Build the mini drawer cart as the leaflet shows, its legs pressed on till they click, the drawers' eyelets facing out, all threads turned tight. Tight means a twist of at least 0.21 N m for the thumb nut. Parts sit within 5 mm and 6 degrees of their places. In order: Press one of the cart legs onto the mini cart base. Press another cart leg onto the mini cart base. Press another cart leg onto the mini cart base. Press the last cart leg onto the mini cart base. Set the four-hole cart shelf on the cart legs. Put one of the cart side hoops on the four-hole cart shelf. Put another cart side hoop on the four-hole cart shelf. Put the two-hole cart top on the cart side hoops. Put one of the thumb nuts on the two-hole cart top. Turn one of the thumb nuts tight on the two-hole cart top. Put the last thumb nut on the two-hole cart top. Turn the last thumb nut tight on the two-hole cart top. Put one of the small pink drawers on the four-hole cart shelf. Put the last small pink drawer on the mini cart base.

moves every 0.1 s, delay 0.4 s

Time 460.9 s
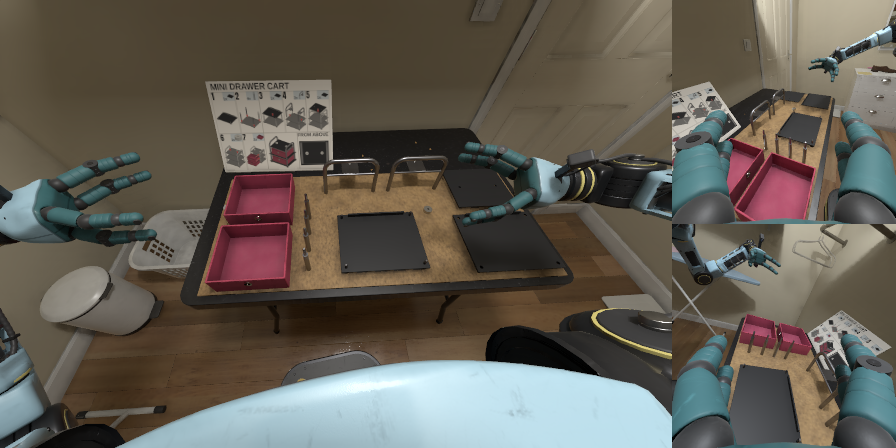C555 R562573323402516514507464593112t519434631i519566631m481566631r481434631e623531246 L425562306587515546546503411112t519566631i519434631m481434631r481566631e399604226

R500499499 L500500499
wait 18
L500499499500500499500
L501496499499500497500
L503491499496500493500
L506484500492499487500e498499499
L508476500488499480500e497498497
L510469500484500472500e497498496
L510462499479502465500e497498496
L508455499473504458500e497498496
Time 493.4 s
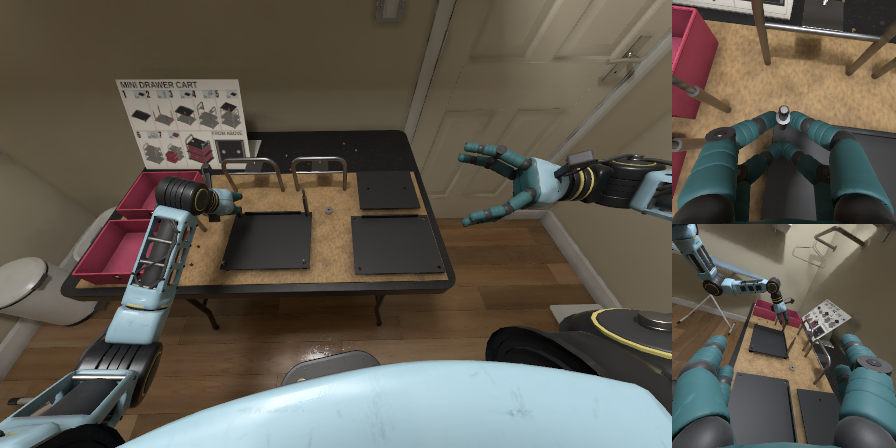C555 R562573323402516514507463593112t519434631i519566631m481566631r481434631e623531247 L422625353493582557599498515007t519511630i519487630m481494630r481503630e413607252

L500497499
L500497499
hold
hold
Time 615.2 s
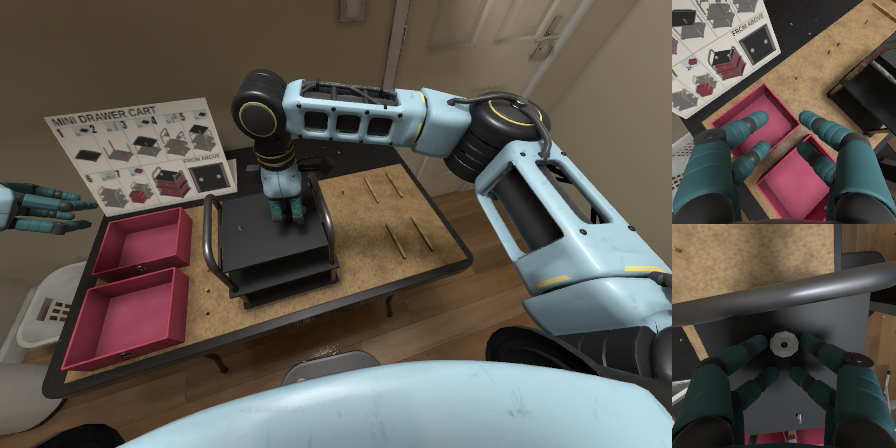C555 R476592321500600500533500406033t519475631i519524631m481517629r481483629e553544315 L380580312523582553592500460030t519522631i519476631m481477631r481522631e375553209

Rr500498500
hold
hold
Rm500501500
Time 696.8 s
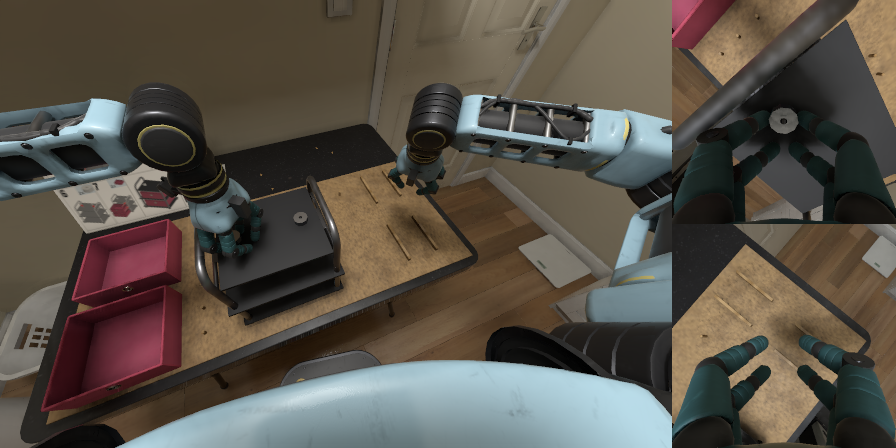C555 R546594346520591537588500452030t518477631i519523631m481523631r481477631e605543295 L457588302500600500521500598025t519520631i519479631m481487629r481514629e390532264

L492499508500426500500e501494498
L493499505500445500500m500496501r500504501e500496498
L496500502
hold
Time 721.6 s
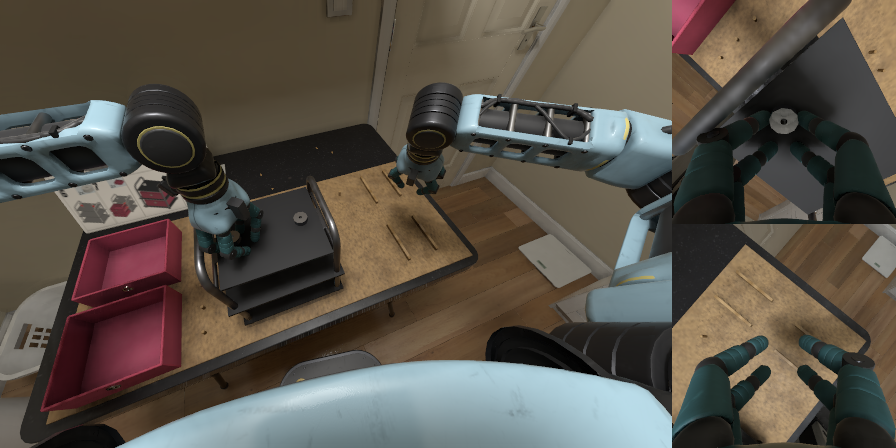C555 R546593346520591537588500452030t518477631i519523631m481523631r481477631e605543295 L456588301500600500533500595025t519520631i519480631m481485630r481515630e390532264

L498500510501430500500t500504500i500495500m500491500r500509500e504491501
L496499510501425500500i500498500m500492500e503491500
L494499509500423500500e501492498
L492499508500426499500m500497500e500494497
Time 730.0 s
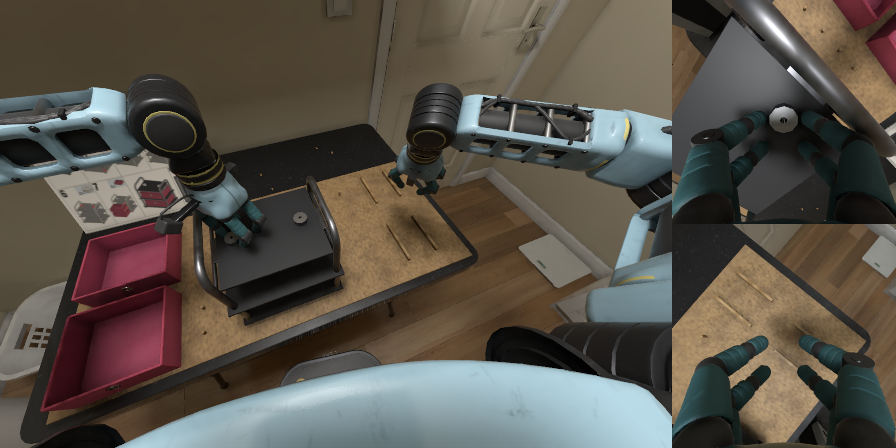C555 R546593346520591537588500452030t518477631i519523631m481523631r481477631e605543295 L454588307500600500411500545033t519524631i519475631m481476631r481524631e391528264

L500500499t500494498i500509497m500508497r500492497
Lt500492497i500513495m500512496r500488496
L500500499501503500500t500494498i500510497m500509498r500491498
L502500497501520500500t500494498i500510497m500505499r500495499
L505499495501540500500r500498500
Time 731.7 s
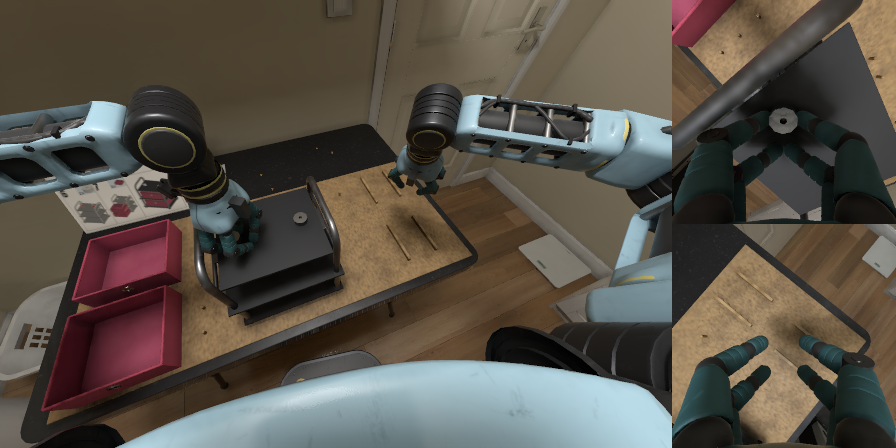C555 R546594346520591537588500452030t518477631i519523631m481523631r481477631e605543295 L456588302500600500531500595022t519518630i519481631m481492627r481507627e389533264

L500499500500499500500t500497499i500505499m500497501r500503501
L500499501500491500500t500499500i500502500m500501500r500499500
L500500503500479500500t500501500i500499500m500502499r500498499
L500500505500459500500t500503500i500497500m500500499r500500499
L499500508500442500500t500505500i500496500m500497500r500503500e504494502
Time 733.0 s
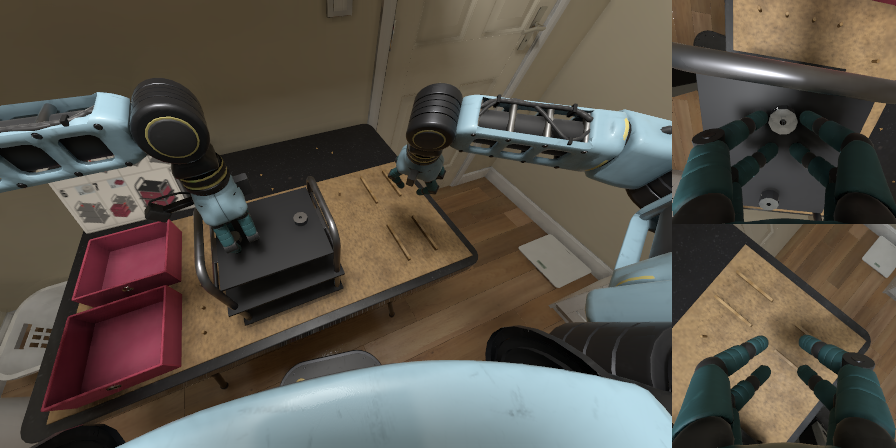C555 R546594346520591537588500452030t518477631i519523631m481523631r481477631e605543295 L455588306500600500433500574032t519523631i519475631m481486628r481514628e391529264

Lm500497501
hold
Lt500496500i500505500m500503501r500497501
hold
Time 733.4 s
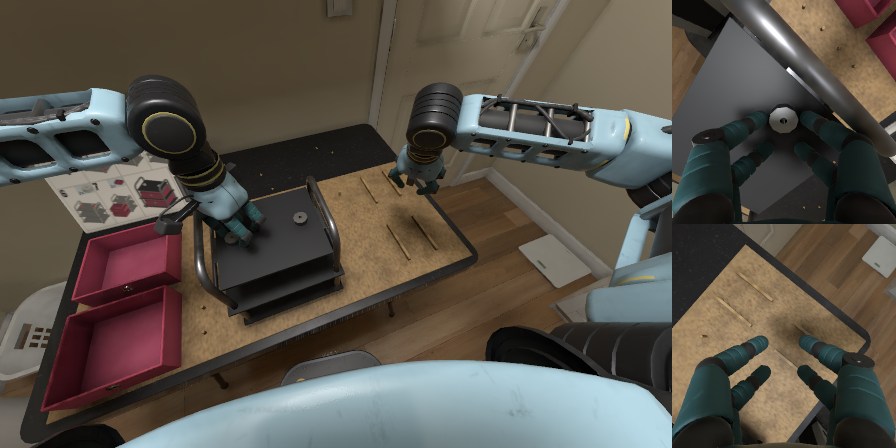C555 R546593346520591537588500452030t518477631i519523631m481523631r481477631e605543295 L454588307500600500411500545032t519524631i519476631m481479630r481521630e391528264

Lt500496500i500505500
Lt499500500i500502500m500501500r500499500
Lt500496498i500509497m500507497r500493497
Lt500492497i500515494m500513495r500487495
L500500499500503500500t500491497i500516494m500514495r500486495
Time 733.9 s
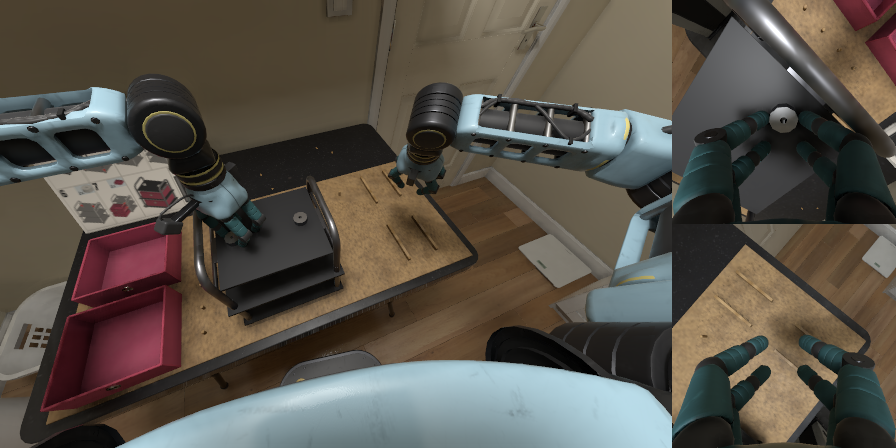C555 R546593346520591537588500452030t518477631i519523631m481523631r481477631e605543295 L454588307500600500411500545026t519521631i519479631m481480631r481520631e391528264

L502500497500520500500t500490497i500517494m500512496r500489496
L504500495500540500500t500489497i500518494r500493498
L506500492500559500500i500519493m500505498r500495498e500506503
L506500490500569500500t500491498i500516495m500501500r500499500e499506502
L505500488500575500500r500499500e498506501
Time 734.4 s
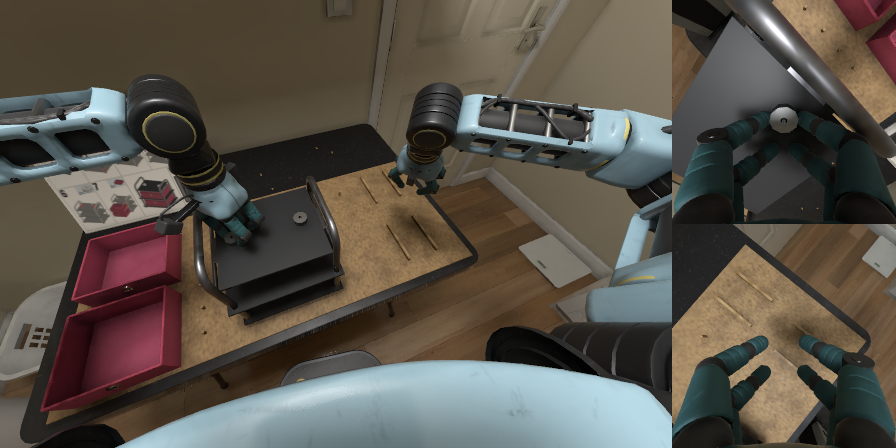C555 R546593346520591537588500452030t518477631i519523631m481523631r481477631e605543295 L454588307500600500411500546023t519519630i519481631m481491627r481509627e391528264

L502500487500575500500e496507499
L500500488500567500500t500492497i500514495m500501500r500500501e495507498
L499500490500556500500t500494498i500512496m500497501r500503501e496506498
L498500493500537500500t500496499i500509498m500495502r500505502
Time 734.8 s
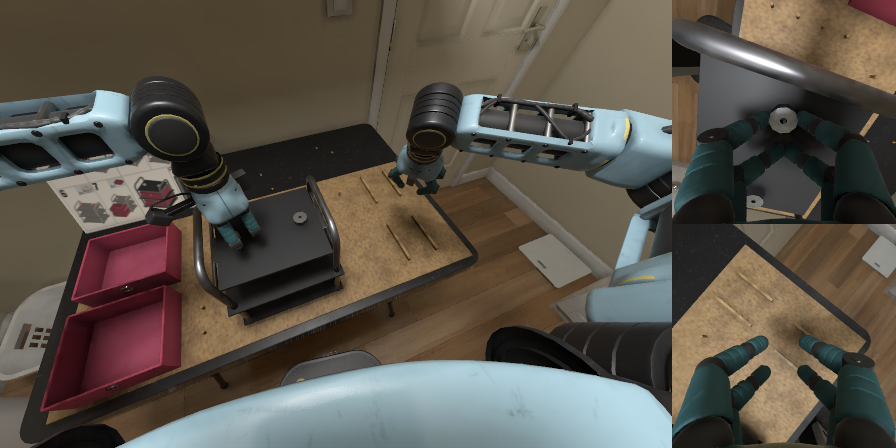C555 R546593346520591537588500452030t518477631i519523631m481523631r481477631e605543295 L456588305500600500453500588022t519519630i519480631m481493626r481507626e391530265

Lt500497499i500507498m500494502r500506502
L499500498
Lt500496499i500508498r500502501
Lt500493498i500512496m500503499r500497499
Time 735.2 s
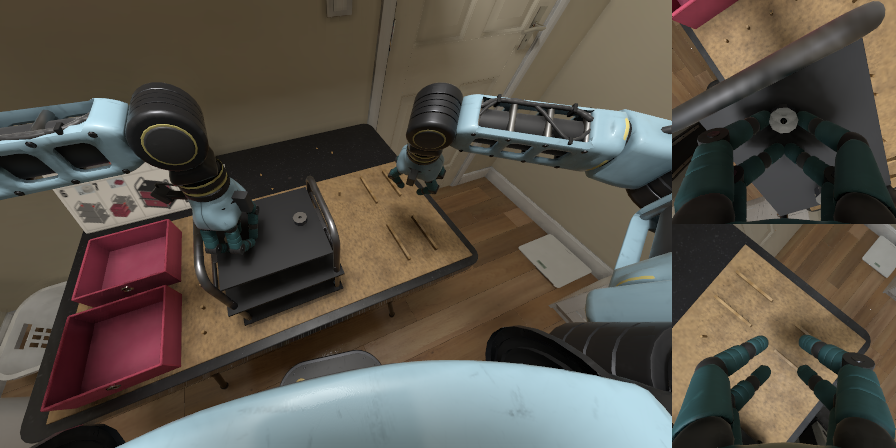C555 R546593346520591537588500452030t518477631i519523631m481523631r481477631e605543295 L456588302500600500522500598023t519519630i519480631m481492627r481508628e390532264

Lt500491497i500516494m500507497r500492497
L499500500500499500500t500493498i500512496m500506498r500494498
L500500501500491500500t500498499i500504499m500499500r500501500
L500500503500479500500t500502500i500498500m500494502r500506502
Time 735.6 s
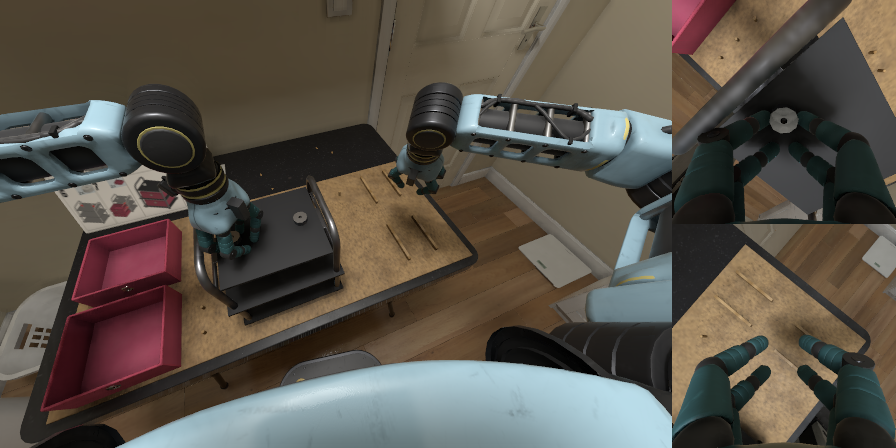C555 R546593346520591537588500452030t518477631i519523631m481523631r481477631e605543295 L456588301500600500533500594024t519520631i519480631m481487629r481513629e390532264

L500500506500459500500t500504500i500496500m500492502r500509502
L499500508500442499500t500505500i500496500m500492501r500508501e503494501
L498499510501430500500t500503500m500495501e503492501
L496499510501425500500t500501500i500497500e503491500
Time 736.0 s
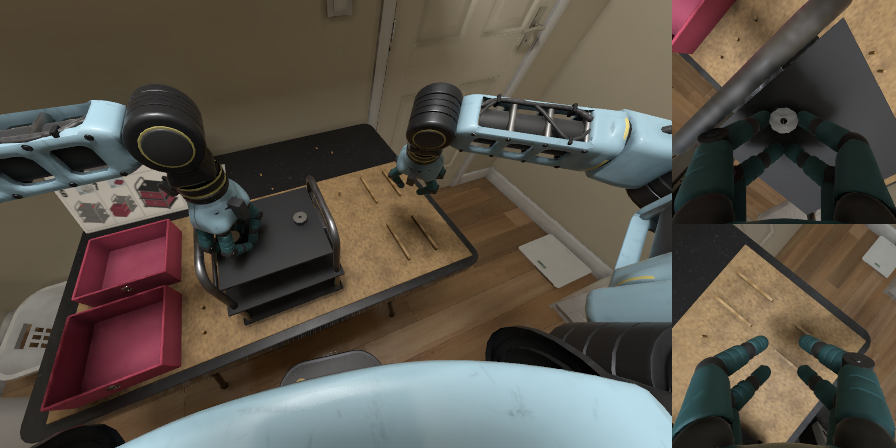C555 R546593346520591537588500452030t518477631i519523631m481523631r481477631e605543295 L456588302500600500529500596024t519520630i519480631m481492627r481509628e390532265

L494499509500423500500m500497500r500503500e502492499
L493500507500426499500i500499500m500495501r500505501e500494497
L493500505500446500500m500494501r500506501
L496500502500468500500t500501501m500495502r500505502
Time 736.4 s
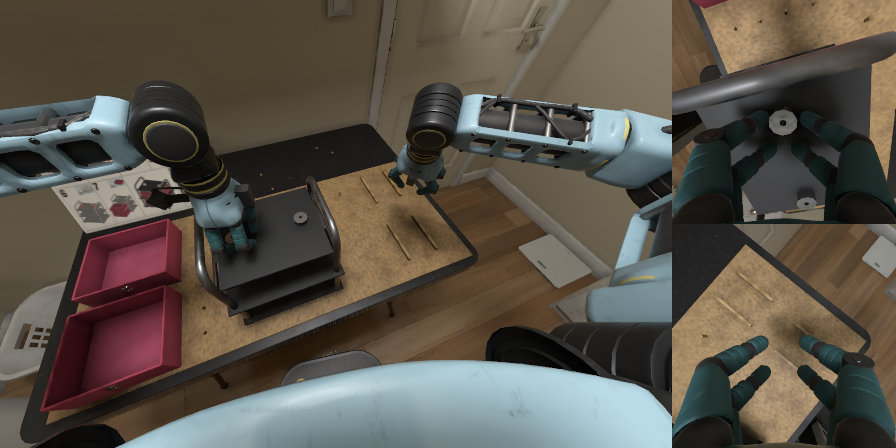C555 R546593346520591537588500452030t518477631i519523631m481523631r481477631e605543295 L456588305500600500469500595031t519524630i519476631m481484629r481517629e391530265

Lm500496501
hold
hold
hold
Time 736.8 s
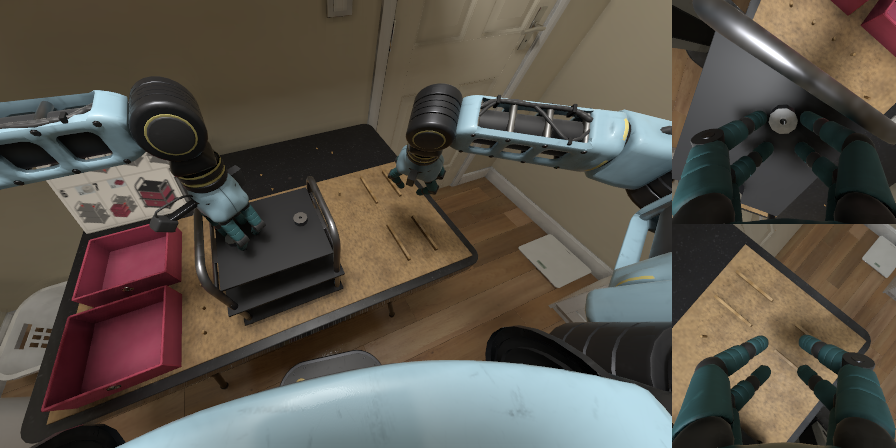C555 R546594346520591537588500452030t518477631i519523631m481523631r481477631e605543295 L454588307500600500414500551032t519524630i519475631m481479630r481522630e391529264

Lt500495500i500505500m500504500r500495500
hold
Lt500495500
Lt500497499i500503499m500503499r500496499
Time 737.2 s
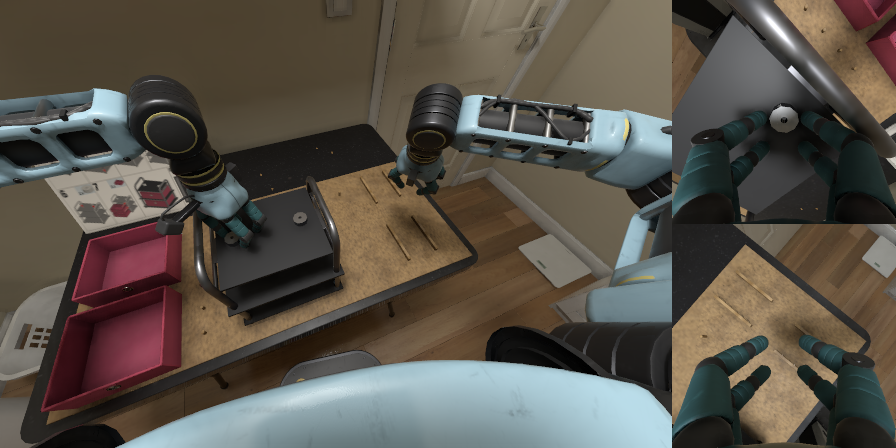C555 R546594346520591537588500452030t518477631i519523631m481523631r481477631e605543295 L454588307500600500410500544033t519524631i519475631m481476631r481524631e391528264

Lt500492497i500512496m500510497r500489496
Lt500487495i500520492m500518493r500481492
L500499499500504500500t500490497i500516495m500513496r500487495
L502499497500520500500t500495499i500509498m500501500r500499500
L504499494501541500500t500496499i500508498m500495502r500505502
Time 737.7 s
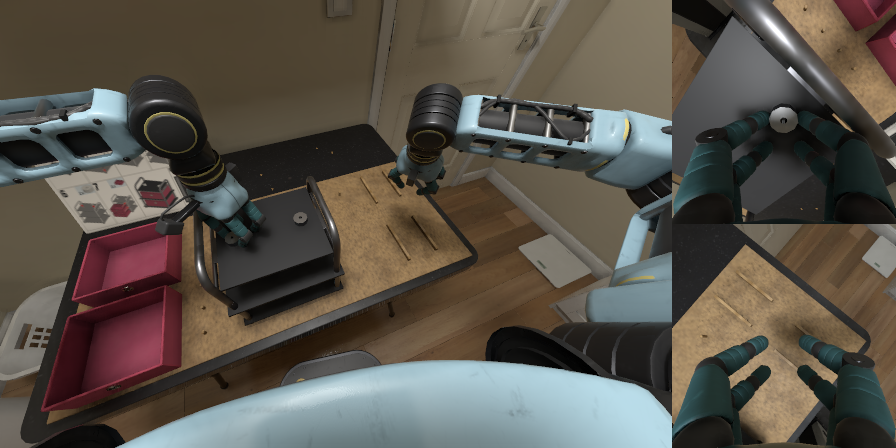C555 R546594346520591537588500452030t518477631i519523631m481523631r481477631e605543295 L454588307500600500410500544024t519520631i519479631m481482630r481517630e391528264

L506499492501559500500t500497499i500507498m500494502r500506502e500505502
L506500490500569500500i500507498r500505502e500505502
L505500488500574500500i500508498r500502501e499505501
L503500487500575500500t500496499i500509497m500501500r500499500e497508500
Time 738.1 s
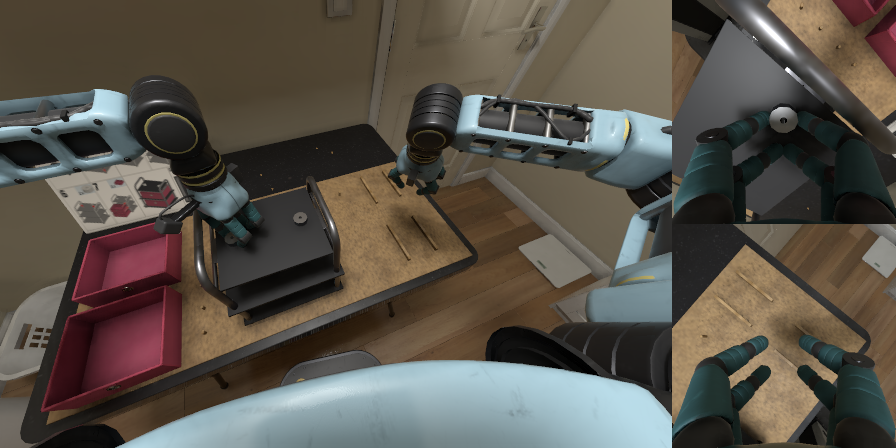C555 R546594346520591537588500452030t518477631i519523631m481523631r481477631e605543295 L455588307500600500419500559023t519519631i519480631m481490628r481508627e391529264

L501499488500567500500t500494498i500512496m500505498r500495498e496508499
L499500490500556500500t500492497i500514495m500506497r500494497e496506498
L499499494500537500500i500514495m500506497r500494497
L499500496t500490497i500515495m500505498r500495498
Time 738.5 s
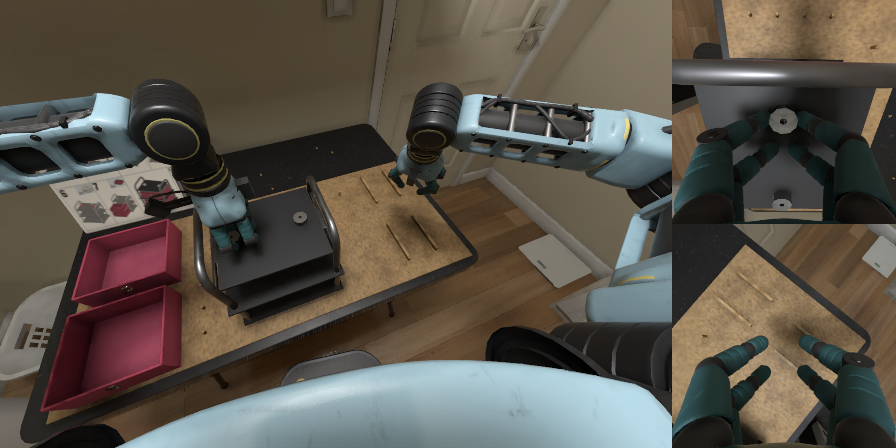C555 R546593346520591537588500452030t518477631i519523631m481523631r481477631e605543295 L456588304500600500482500598022t519519630i519480631m481487629r481512629e390531265

L499499498500508500500t500491498m500503500r500497500
Lt500494499i500510497m500497502r500503502
Lt500497500i500505499m500493503r500507503
Lt500498500m500493503r500507503
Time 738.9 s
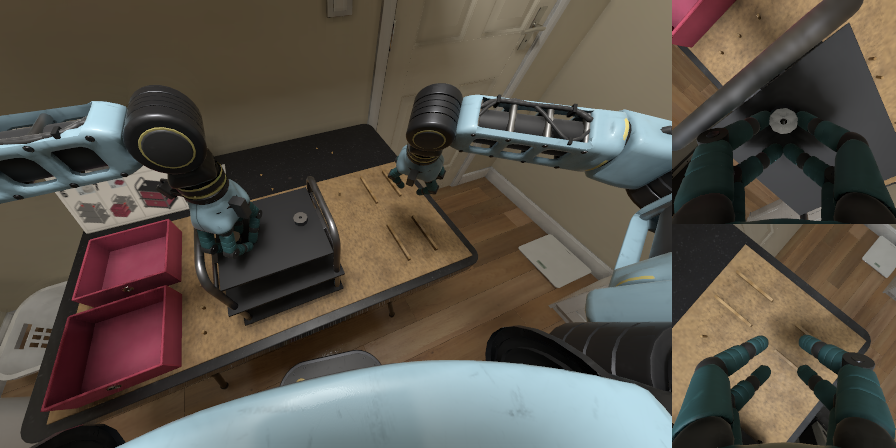C555 R546594346520591537588500452030t518477631i519523631m481523631r481477631e605543295 L456589302500600500531500595021t519518630i519481630m481492626r481506626e390532264

L500500499500499500500i500504499m500496501r500504501
L500500500500490500500t500499499i500502499m500502499r500498499
L500500502500479500500t500501499i500499499
L500500506500459500500t500503500i500497500m500501499r500499499
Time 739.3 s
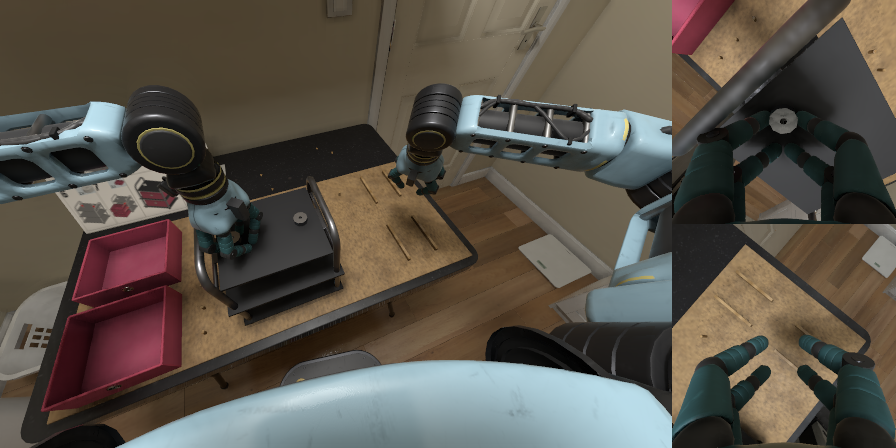C555 R546594346520591537588500452030t518477631i519523631m481523631r481477631e605543295 L456588302500600500533500594022t519519631i519480631m481488629r481511629e389532264

L500500508500442500500t500505500i500495500m500497500r500503500e505494503
L498500510500430500500t500505500i500494500m500491501r500510501e505492502
L496499510500425500500t500504500m500490502r500512502e504491500
L494499509500423500500i500499500m500491502r500510502e502493499
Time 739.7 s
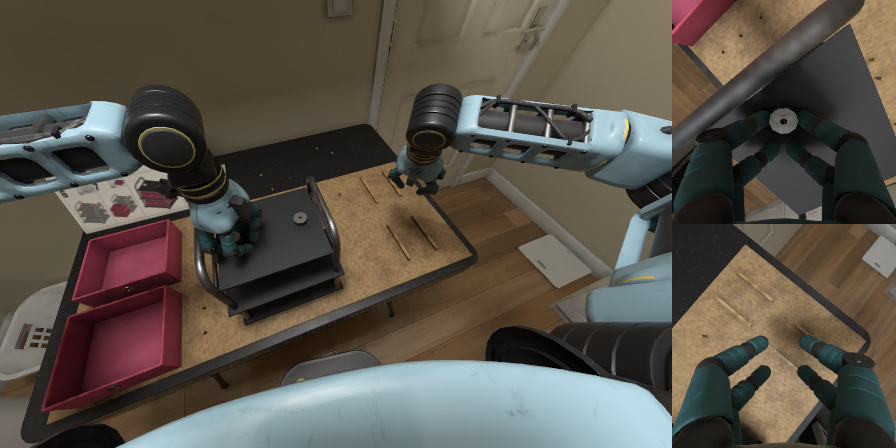C555 R546594346520591537588500452030t518477631i519523631m481523631r481477631e605543295 L456588302500600500515500599026t519520631i519478631m481489628r481510628e390532264

L492499508500426500500t500500501i500502500m500494502r500507502e500493497
L493499505500445500500
Lt500499500m500497501r500503501
hold
